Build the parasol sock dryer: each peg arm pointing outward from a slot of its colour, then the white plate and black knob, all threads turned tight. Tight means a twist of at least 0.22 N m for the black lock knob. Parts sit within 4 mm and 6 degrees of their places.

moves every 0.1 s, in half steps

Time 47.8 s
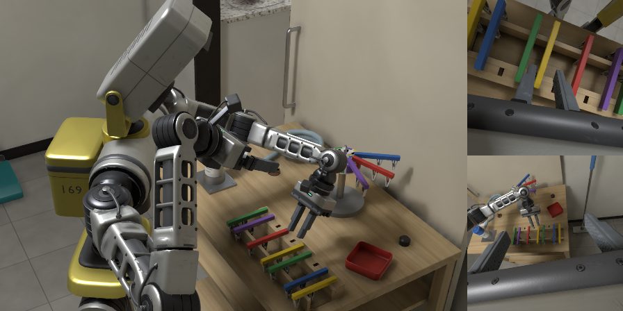C534 R513676513563555555563505422110e476699434 L544788581456585470443500582027e509740641

L482520483500526500500
L490510491500512500500
L497504497500504500500
hold
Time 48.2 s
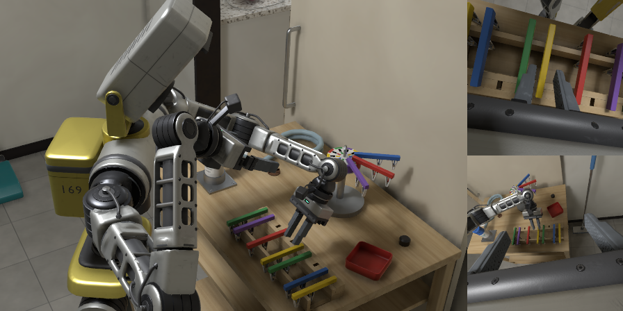C534 R513676513563555555563505422110e476699434 L542790580454585474451500587027e510741638

hold
L500502500
L499512502
L499524502
L500538500
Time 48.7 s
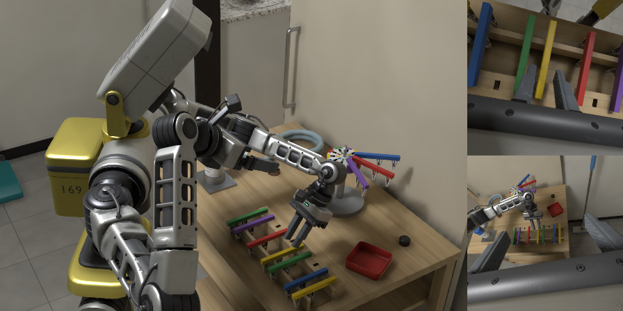C534 R513676513563555555563505422110e476699434 L542794580454585474451500587027e510742638

L500548500
L498540499
L500524500501500498473
L500512500
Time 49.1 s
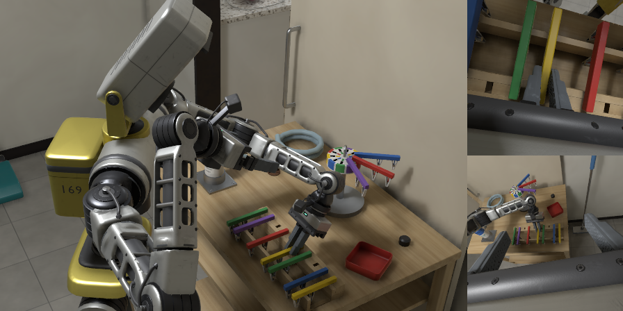C534 R513676513563555555563505422110e476699434 L542801580454585474451500587011e509744636

hold
hold
L500500500
L500490500
L500472500
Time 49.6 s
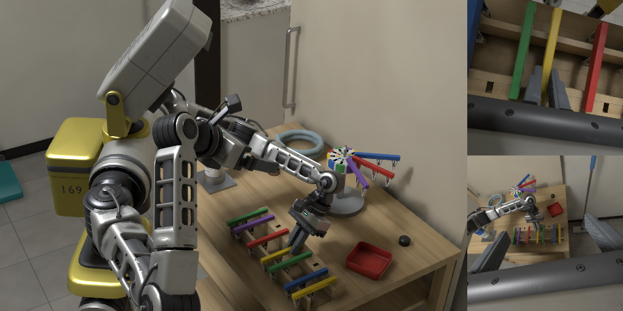C534 R513676513563555555563505422110e476699434 L542799580454585474451500587011e509744636

L502446501e504490509
L503430503499498502500
L511432513499486502500
L523440524500470500500
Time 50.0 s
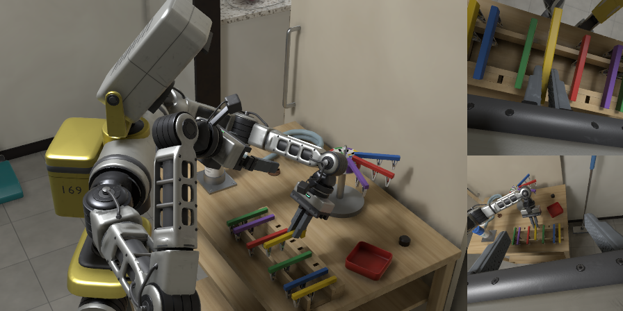C534 R513676513563555555563505422110e476699434 L544786582456585470444500583011e510741640

L537444539500452500500
L547444549500440500500
L551442557500436500500
L553442557500434500500
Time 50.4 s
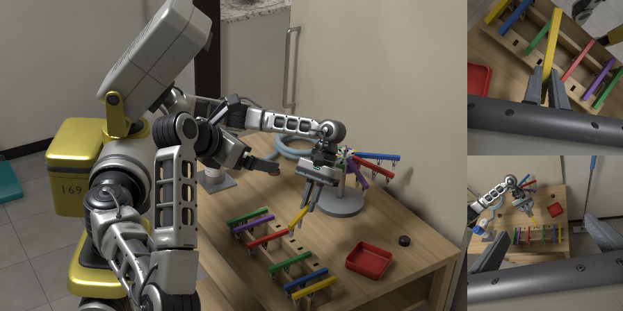C534 R513676513563555555563505422110e476699434 L554773593474585455414500551011e506736651

L553442557500434500500
L555442560500434500500
L554440562500432500500
L554442562500432500500
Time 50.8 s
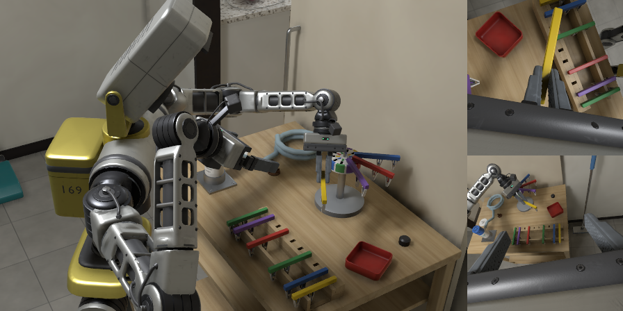C534 R513676513563555555563505422110e476699434 L565760606499585447400500502011e501731660

L553448559500434500500
L551456559500434500500
L549462558500432500500
L547468556500432500500
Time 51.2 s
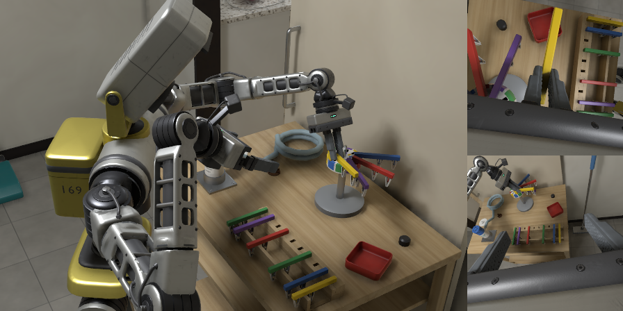C534 R513676513563555555563505422110e476699434 L576751619525585454412500453011e497726666

L546474555500434500500
L544480555500434500500
L542486554500432500500
L538490553501432498500
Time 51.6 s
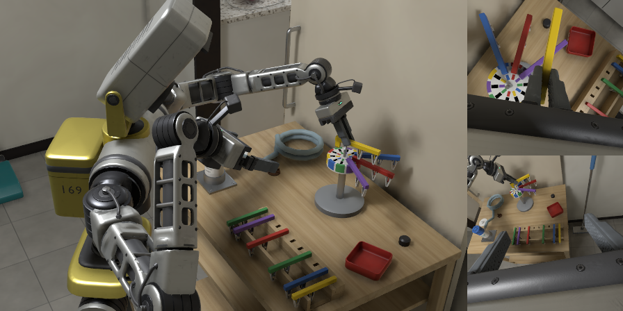C534 R513676513563555555563505422110e476699434 L585747632544585471446500416011e496723668

L536494551501434498500
L534496550500434500500
L534500550500432500500
L532500550500432500500
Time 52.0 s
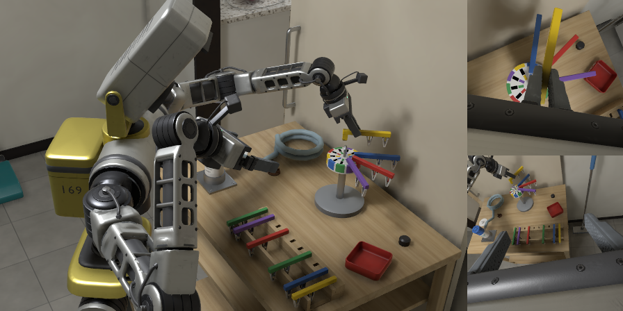C534 R513676513563555555563505422110e476699434 L593746643553585497494500400011e498722666

L530502551500432500500
L528504551500434500500
L525516546500438500500
L522530541500444500500
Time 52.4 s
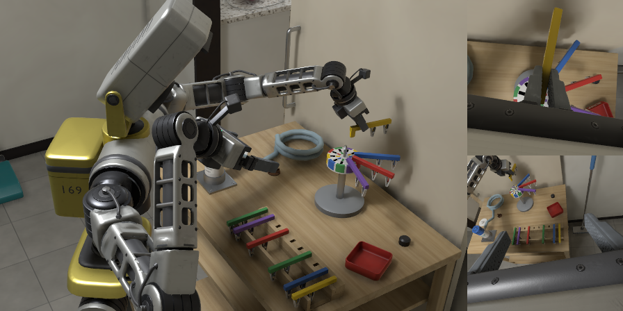C534 R513676513563555555563505422110e476699434 L599748654548585521541500409011e504722661

L515546529500462500500
L507558514502480501500
L501552504e499526489
L500538500
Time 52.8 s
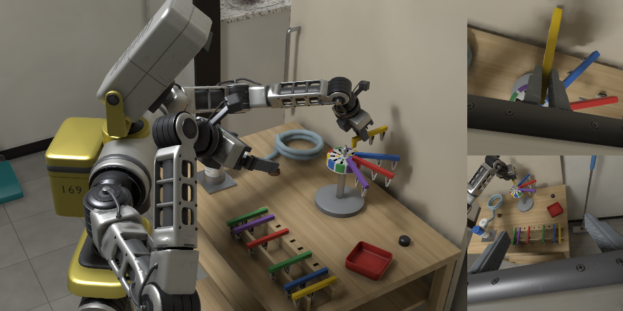C534 R513676513563555555563505422110e476699434 L600759657544585529553501415011e507726656

L500520500
hold
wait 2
L501504498498500499500
L501508498
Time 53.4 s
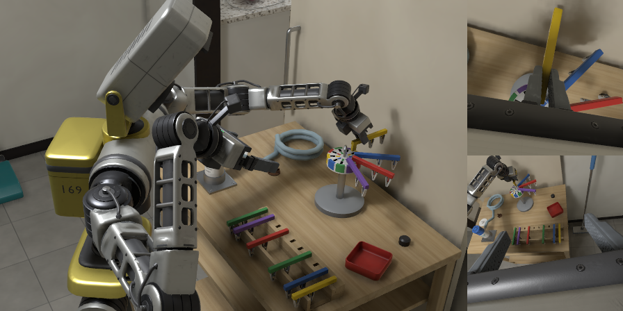C534 R513676513563555555563505422110e476699434 L600761656545585528553500415011e506727656

L501512498
L501512498
L500512500
L500510500
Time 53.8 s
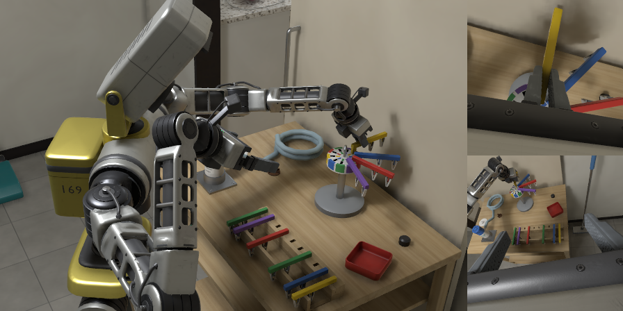C534 R513676513563555555563505422110e476699434 L600764656545585528553500415011e506728656

L500510500
L500512500
L500512500
L500510500
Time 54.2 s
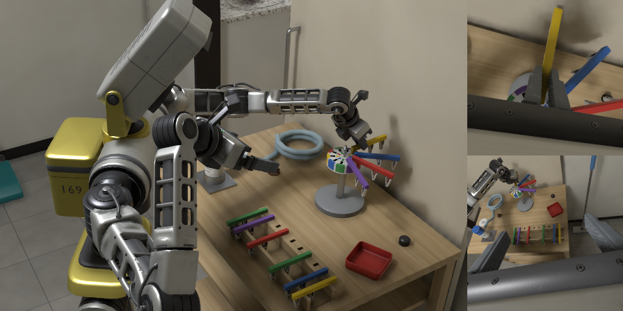C534 R513676513563555555563505422110e476699434 L600766656545585528553500415011e506729656

L500510500
L498510499
L498508499
L500506500
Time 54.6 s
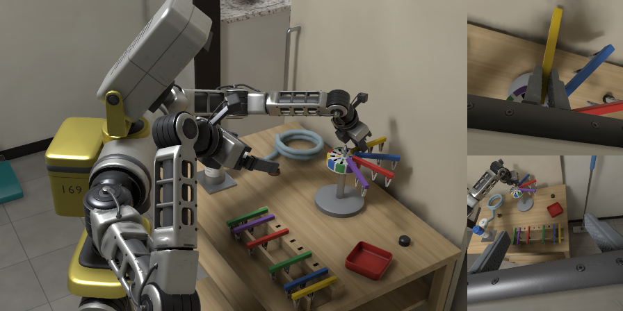C534 R513676513563555555563505422110e476699434 L600768656545585528553500415011e505730656

L501502498500500500500
hold
hold
L500502500500500500510
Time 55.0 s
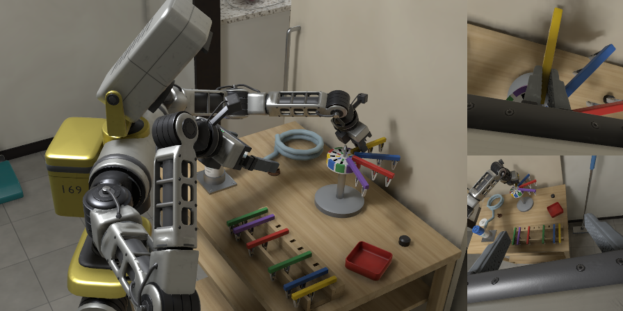C534 R513676513563555555563505422110e476699434 L600768656545585528553500415013e505730656

hold
L500500500
hold
L500496500
L500484500
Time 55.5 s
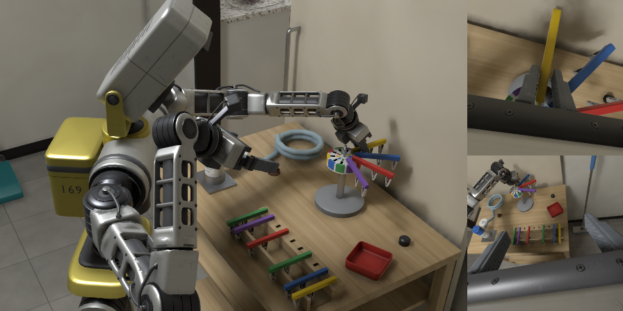C534 R513676513563555555563505422110e476699434 L600768656545585528553500415021e505730656

L500470500
L496452499500504500500
L489442493500512500506
L477450484500528500500
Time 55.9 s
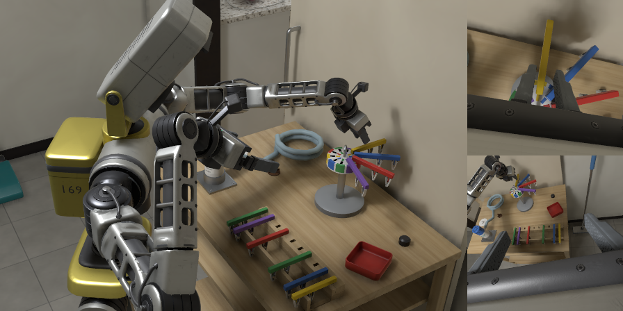C534 R513676513563555555563505422110e476699434 L599757655547585525547500412027e505727658

L464470472498544499500
L453488465500556500500
L448496462500564500500
L445500459499566502500
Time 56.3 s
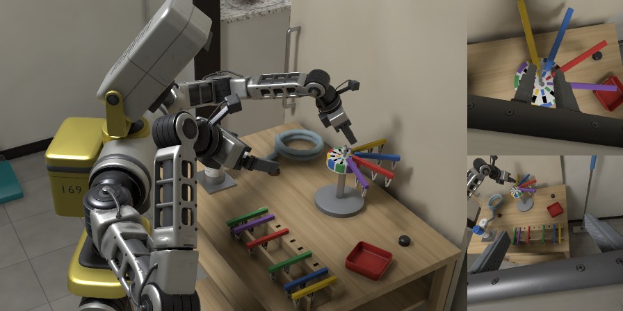C534 R513676513563555555563505422110e476699434 L588755647553585503506500400027e495725668

L445502459499566502500
L445506459498566499500
L444508461498566499500
L444512463499566502500
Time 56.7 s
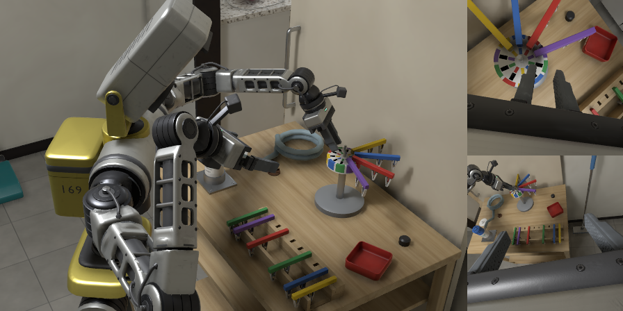C534 R513676513563555555563505422110e476699434 L576756638548585477457500410027e484722675

L444516463499566502500
L444520463500566500500
L445524465500566500500
L445528467500566500500
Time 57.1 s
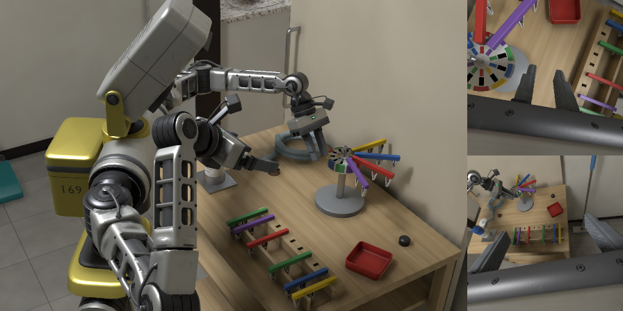C534 R513676513563555555563505422110e476699434 L564760630531585457419500441027e480721677

L444532469500564500500
L444534471500564500500
L445536471500566500500
L445540471499566502500
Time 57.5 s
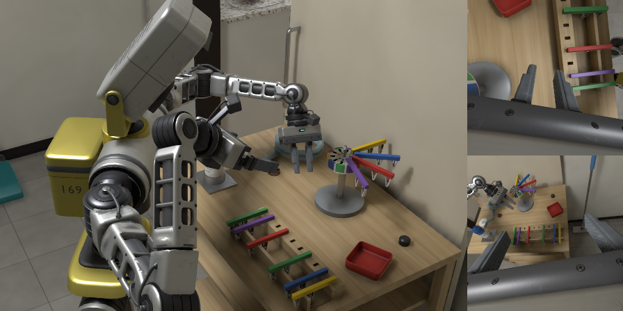C534 R513676513563555555563505422110e476699434 L552768623507585448401500486027e480724677

L445542473499566502500
L447542474500566500500
L446542476500566500500
L448542478500566500500
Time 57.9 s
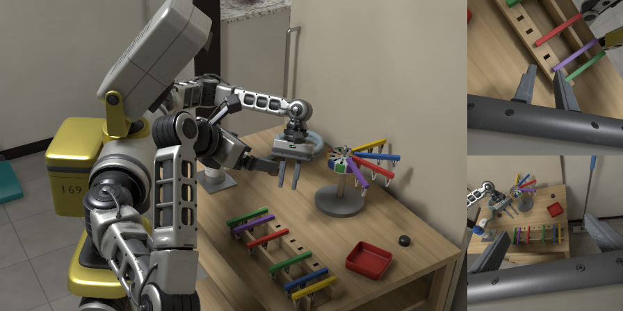C534 R513676513563555555563505422110e476699434 L540777617481585450406499535027e484729673

L448542478500566500500
L447542480501564498500
L449540481500562500500
L455536484500556500500
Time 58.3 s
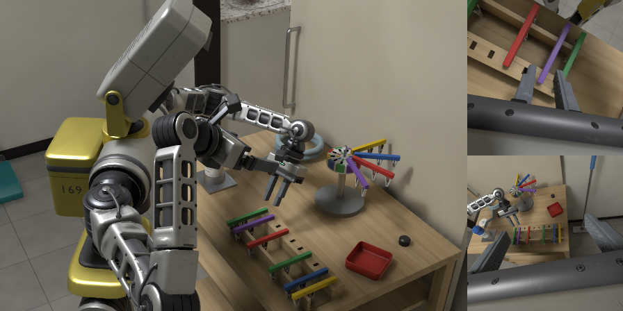C534 R513676513563555555563505422110e476699434 L529786613460585465433500574027e488735668

L464528487500546500500
L475520491500532500500
L487512495500520500500
hold
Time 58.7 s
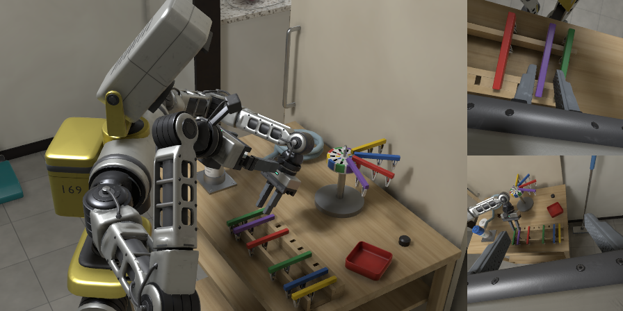C534 R513676513563555555563505422110e476699434 L524790611454585474451500587027e490737665

hold
L500502500
L500512500
L500524500
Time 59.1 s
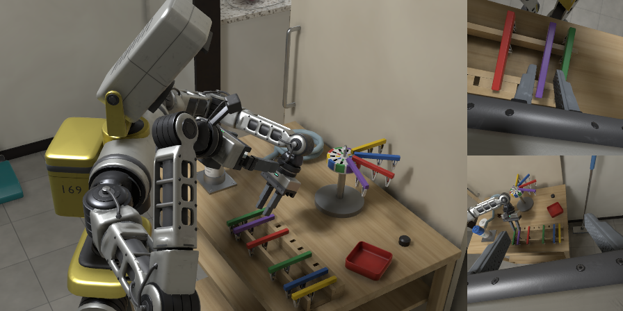C534 R513676513563555555563505422110e476699434 L524792611454585474451500587027e490738665

L500540500
L499548502
L500540500
L500524500501500498473
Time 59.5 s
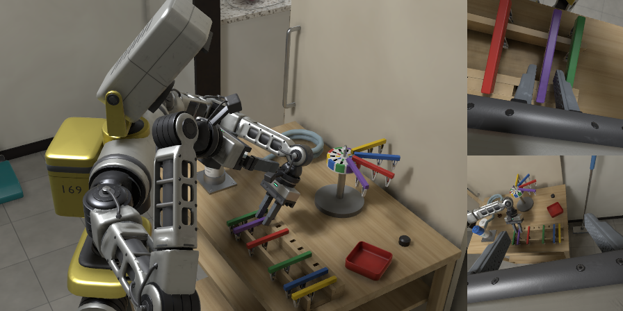C534 R513676513563555555563505422110e476699434 L524801611454585474451500587022e490741663

L500512500
hold
hold
L500502500
L500490500
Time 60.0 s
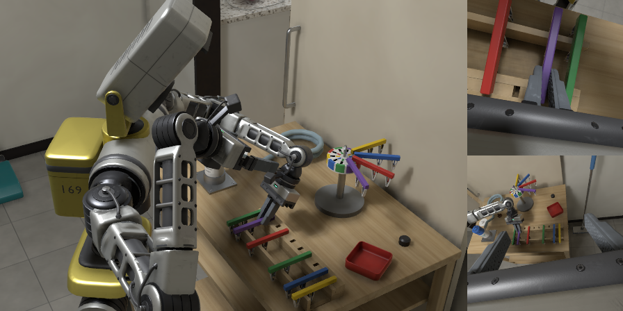C534 R513676513563555555563505422110e476699434 L524801611454585474451500587011e490741663

L500472500
L501444502500498500500
L505424503500496500500
L518420511499482502500
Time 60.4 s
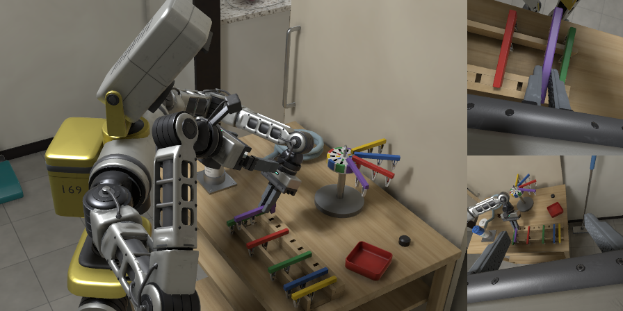C534 R513676513563555555563505422110e476699434 L525788612455585473448500585011e490737665

L534424519499466502500
L553420528500452500500
L563412535500440500500
L570408539500434500500
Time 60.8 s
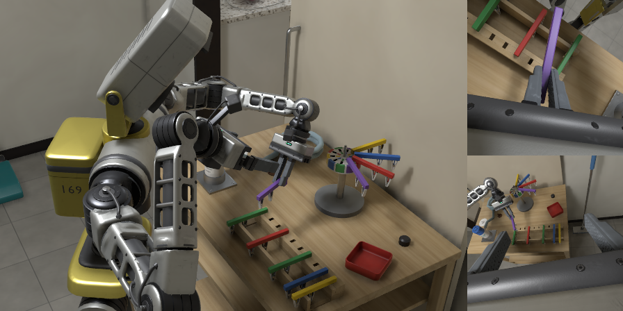C534 R513676513563555555563505422110e476699434 L537770619469585458419500559011e489730670

L572410541500432500500
L570416541500432500500
L567424538500432500500
L561440535500432500500
